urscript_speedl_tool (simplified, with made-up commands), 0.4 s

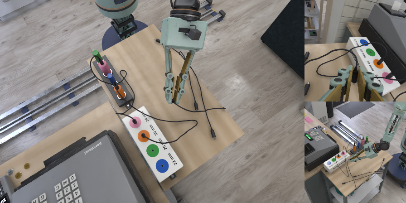R 47 561 212, -13 62 -77, -97 -24 -3, 12. Camera 705, -4 94 33, 100 4 0

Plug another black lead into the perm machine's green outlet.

speedl(in_tool([0.087, 0.031, 0.140, -0.83, 0.41, 0.47]), a=5)
rq_move(255)
